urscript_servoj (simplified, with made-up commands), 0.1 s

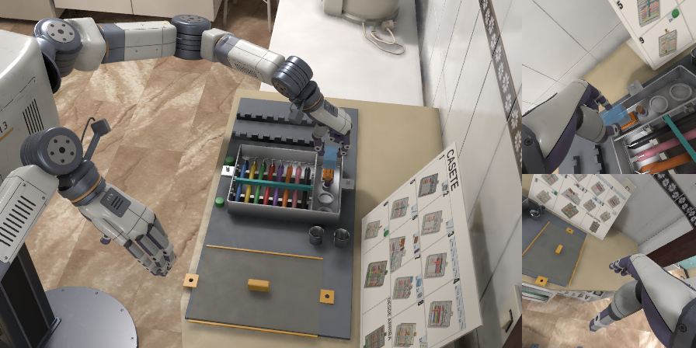R joints 95 48 -68 131 -108 101 -103, 450 -150 268, 0 0 -100, 100 0 0, 96, tips 15 -12 123, 21 106 124, 4 106 125, -13 107 122, -28 104 102. L joints 61 55 -57 86 50 -68 40, 659 386 87, 0 0 -100, -98 -21 0, 15, tips 15 -25 124, 15 -67 125, 6 -44 63, -10 -41 57, -22 -41 51. Torso joints 686. Base. Camera 840 -688 1078, -22 67 -71, 94 33 2
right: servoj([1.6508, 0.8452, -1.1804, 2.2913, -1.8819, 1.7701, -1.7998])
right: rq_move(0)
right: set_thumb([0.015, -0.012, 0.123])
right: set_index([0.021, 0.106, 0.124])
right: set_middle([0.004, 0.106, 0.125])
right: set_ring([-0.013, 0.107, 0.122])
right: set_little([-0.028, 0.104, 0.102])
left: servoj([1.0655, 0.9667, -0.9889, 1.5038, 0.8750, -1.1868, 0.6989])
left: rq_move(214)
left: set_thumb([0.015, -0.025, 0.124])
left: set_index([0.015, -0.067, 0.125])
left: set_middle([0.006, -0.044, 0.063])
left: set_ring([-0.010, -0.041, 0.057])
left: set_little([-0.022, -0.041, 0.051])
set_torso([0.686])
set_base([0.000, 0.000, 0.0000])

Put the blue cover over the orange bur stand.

left: servoj([1.0592, 0.9566, -0.9916, 1.5093, 0.8637, -1.1878, 0.7136])
left: rq_move(255)
left: set_thumb([0.016, -0.034, 0.122])
left: set_index([0.016, -0.058, 0.123])
left: set_middle([0.006, -0.045, 0.063])
left: set_little([-0.021, -0.041, 0.051])
set_base([0.000, 0.000, -0.0001])
